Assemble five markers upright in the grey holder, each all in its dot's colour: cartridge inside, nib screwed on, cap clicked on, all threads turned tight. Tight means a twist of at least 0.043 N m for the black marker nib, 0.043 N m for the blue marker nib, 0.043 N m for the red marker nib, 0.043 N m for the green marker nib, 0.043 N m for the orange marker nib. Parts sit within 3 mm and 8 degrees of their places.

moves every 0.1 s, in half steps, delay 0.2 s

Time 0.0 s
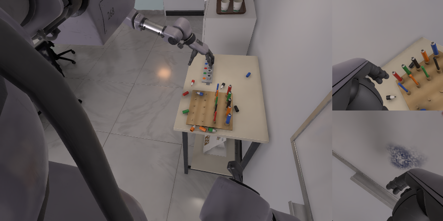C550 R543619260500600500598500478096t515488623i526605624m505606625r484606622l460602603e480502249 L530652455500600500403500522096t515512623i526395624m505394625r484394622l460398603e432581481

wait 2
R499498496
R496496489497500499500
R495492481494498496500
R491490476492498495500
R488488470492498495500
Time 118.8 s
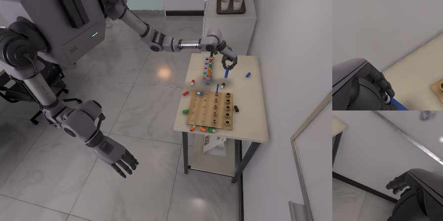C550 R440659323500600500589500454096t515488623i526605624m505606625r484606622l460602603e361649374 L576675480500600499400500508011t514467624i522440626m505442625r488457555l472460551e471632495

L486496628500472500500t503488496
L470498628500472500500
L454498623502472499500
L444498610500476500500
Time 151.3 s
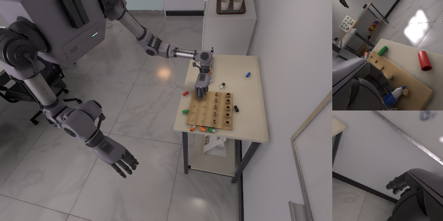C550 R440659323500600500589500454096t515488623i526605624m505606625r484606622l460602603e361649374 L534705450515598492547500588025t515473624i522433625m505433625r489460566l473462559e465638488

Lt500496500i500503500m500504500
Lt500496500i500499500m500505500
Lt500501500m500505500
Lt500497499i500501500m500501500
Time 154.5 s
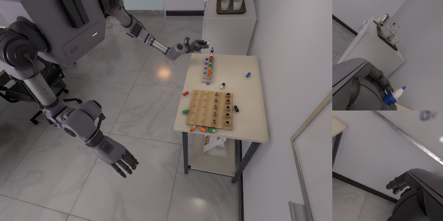C550 R440659323500600500589500454096t515488623i526605624m505606625r484606622l460602603e361649374 L552672534597521485486493401014t515466624i522436625m505439625r488458556l472460551e434628530

hold
hold
hold
L506504493501500491500
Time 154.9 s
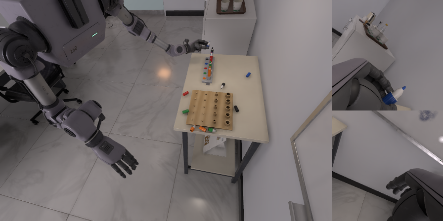C550 R440659323500600500589500454096t515488623i526605624m505606625r484606622l460602603e361649374 L554676537595521478477500403014t515466624i522436625m505439625r488458556l472460551e436627531

L511508485503500481500
L515510479505500479500
L515510479505500479500
L516510481504500477500t502489497i500506499m500507497r500499500l500499499
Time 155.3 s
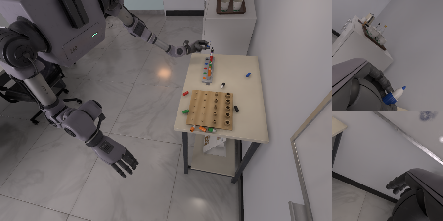C550 R440659323500600500589500454096t515488623i526605624m505606625r484606622l460602603e361649374 L555677535597513478477503403014t515466624i522436625m505439625r488458556l472460551e440631526

L516510481504500477500
L515508479505500479500
L514510482503500481500
L510510487502500489500
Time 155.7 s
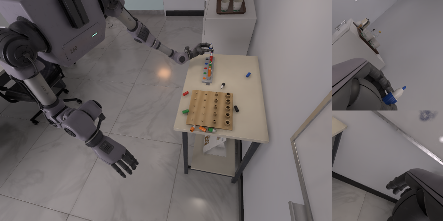C550 R440659323500600500589500454096t515488623i526605624m505606625r484606622l460602603e361649374 L558678531598498478479510403014t515466624i522436625m505439625r488457556l472460550e448635516

L504512494
L500514500
L498514501
L500512500
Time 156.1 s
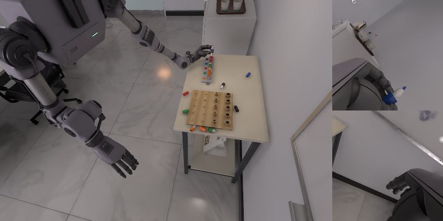C550 R441659323500600500589500454096t515488623i526605624m505606625r484606622l460602603e361649374 L560680528597491478479513403014t515466624i522436625m505439624r488457556l472460550e454636510

L500512500
L500510500
L500510500
hold
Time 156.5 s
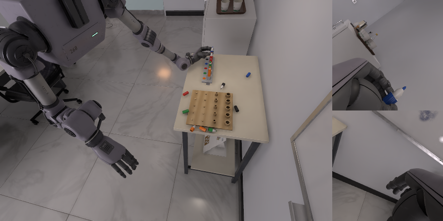C550 R441659323500600500589500454096t515488623i526605624m505606625r484606622l460602603e361649374 L560683529597491478479513403014t515466624i522436625m505439624r488457556l472460550e457635507

Lt500488496m500505498
Lt500491497i500505499
hold
Lm500504499
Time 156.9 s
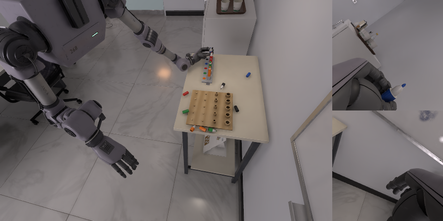C550 R441659323500600500589500454096t515488623i526605624m505606625r484606622l460602603e361649374 L560684528597491478479513403006t516461623i522439624m505442623r488457556l472460550e458635506

L499502503497500503500
L501500502493500509500
L503500501492500512500
L502500499492500512500i500505499m500504499
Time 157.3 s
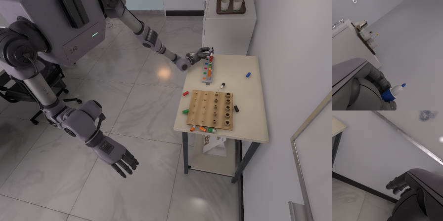C550 R441659323500600500589500454096t515488623i526605624m505606625r484606622l460602603e361649374 L560684528597492478479512403006t516461623i522439625m505442624r488457556l472460550e458635507

L504500499491500510500t500492498
L502500499490500513500
L502500499492500512500m500504498
L502500499491500510500t500493498i500504498m500505498
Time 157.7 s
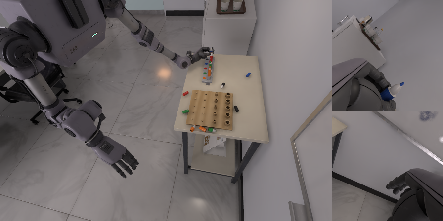C550 R441659323500600500589500454096t515488623i526605624m505606625r484606622l460602603e361649374 L561684528598499479479504402002t516459622i522441624m505444624r488457556l472460550e452636511

L502500499494500507500
Li500504499
Lt501494498
Lt501499500i500501500m500501500
